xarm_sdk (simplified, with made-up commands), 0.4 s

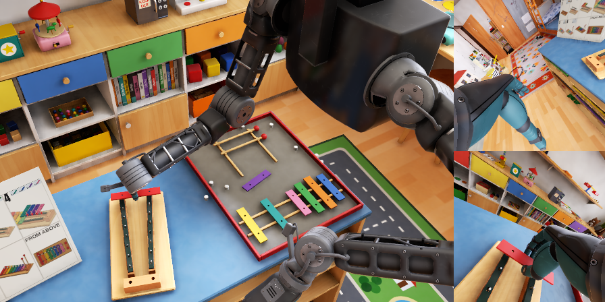R 487 -269 70, -1 -3 -100, -32 -95 3, 22, tips 15 29 124, 23 66 126, 6 65 125, -10 43 56. L 429 319 239, 0 0 -100, -100 0 0, 96, tips 15 12 123, 21 -106 124, 4 -106 125, -13 -107 122. Camera 716 664 1171, -36 -61 -71, -86 50 1
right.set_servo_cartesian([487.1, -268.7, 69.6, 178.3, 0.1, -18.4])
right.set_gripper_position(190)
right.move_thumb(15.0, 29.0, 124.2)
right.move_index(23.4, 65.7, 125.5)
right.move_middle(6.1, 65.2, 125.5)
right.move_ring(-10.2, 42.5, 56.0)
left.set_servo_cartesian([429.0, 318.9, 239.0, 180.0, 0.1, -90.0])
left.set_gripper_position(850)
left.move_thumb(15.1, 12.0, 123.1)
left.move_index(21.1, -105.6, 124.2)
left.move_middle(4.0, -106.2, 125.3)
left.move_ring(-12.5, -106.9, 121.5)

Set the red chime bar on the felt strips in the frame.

right.set_servo_cartesian([487.7, -269.6, 67.8, 178.0, 0.0, -18.6])
right.set_gripper_position(63)
right.move_thumb(15.7, 40.5, 120.9)
right.move_index(22.7, 60.1, 124.2)
right.move_middle(5.6, 58.8, 123.3)
right.move_ring(-10.1, 41.7, 56.3)
left.set_servo_cartesian([428.9, 318.6, 238.9, 179.9, 0.0, -90.0])
